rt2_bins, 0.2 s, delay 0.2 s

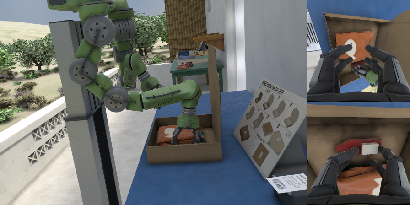R 365 -142 36, -16 0 -99, -99 -1 16, 47, tips 19 -7 145, 18 56 151, -18 35 146, -18 -34 147. L 262 48 186, 47 0 -88, 88 1 47, 30, tips 18 23 147, 18 -23 146, -18 -23 146, -18 23 146. Base. Camera 397 -1215 544, -14 95 -26, 99 11 -12

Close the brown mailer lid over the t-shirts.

0 128 127 146 128 122 128 143 128 128 128 128 128 127 128 128 128 128 128 128 128 128 128 128 128 128 194 128 128 128 128 128 128 128 128 128 128 128 128 128 128 128
